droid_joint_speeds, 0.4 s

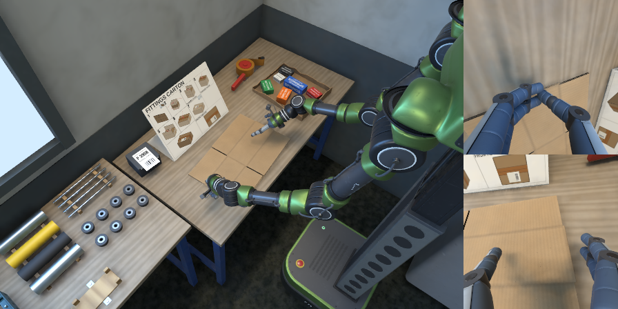R joints -1 13 57 64 -51 39, 646 -119 64, 64 10 -76, 7 -100 -7, 125, tips 0 -72 145, 12 70 147, -12 70 147. L joints 18 9 63 65 -32 104, 611 311 54, 35 -11 -93, 91 -20 37, 0, tips 0 3 144, 12 -5 146, -12 -5 146. Torso joints 782. Base. Camera 95 846 1368, 35 -46 -82, -79 -61 1

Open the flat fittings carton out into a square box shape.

[0.00, 0.16, -0.44, 0.24, 0.11, -0.36, 0.01, 0.000, 0.000, 0.000, 0.000, 0.000, 0.000, 0.000, 0.000, 0.000, 0.00, 0.12, -0.36, 0.42, 0.06, -0.48, 1.00, 0.000, 0.000, 0.000, 0.000, 0.000, 0.000, 0.000, 0.000, 0.000, 0.000, 0.000, 0.000, 0.000]
